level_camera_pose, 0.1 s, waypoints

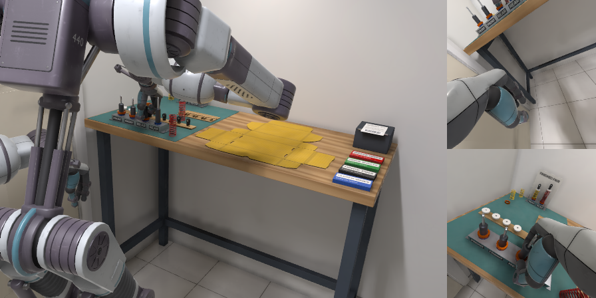R -269 448 1421, -20 98 4, 38 4 93, 18, tips 24 31 133, 25 85 135, 8 54 92. L -442 645 1131, 0 100 0, -19 0 -98, 20, tips 22 -38 153, 30 -78 154, 6 -78 154. Base. Camera 1333, 2 36 93, 100 -6 0
R433612605480598504538504593018t500500500i500500500m500500500 L390661533500600500481500402020t500500500i500500500m500500500 B500500500

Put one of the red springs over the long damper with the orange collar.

R433602605480598504538504593018 Li500499500
